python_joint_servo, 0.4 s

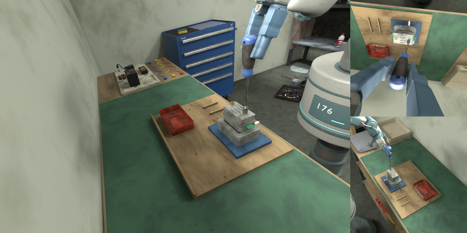R joints 6 2 122 -6 35 15, 500 -69 1164, 34 -10 -93, 28 96 0, 32. Torso joints 243. Base. Camera 862 238 1317, -29 -77 -57, -87 46 -16
arm.servo_j([0.113, 0.033, 2.131, -0.110, 0.619, 0.253])
arm.gripper.move(0.032)
torso.move(0.243)
base.move(0.000, 0.000, 0.000)

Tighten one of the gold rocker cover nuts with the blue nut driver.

arm.servo_j([-0.010, 0.131, 2.015, -0.423, 0.817, 1.261])
arm.gripper.move(0.017)
